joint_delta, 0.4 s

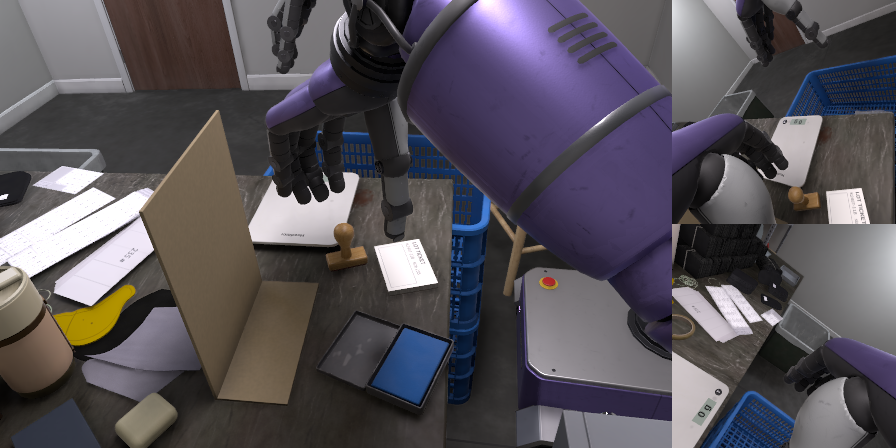R joints 103 11 -98 100 -120 82 -87, 755 68 208, 0 0 -100, 100 0 0, 168, tips 26 -18 216, 37 182 218, 7 183 219, -22 184 213, -49 181 180. L joints 28 54 -14 123 69 -83 -1, 638 408 136, -3 2 -100, -76 65 4, 120, tips 26 -9 218, 37 -155 219, 7 -155 219, -22 -156 213, -48 -158 190. Torso joints 412. Camera 481 980 546, 26 -76 -60, -96 -25 -10

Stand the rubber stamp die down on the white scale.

R500500500499502500498500 L527469465423567522313501t500500500i500500500m500500500r500500500l500500500
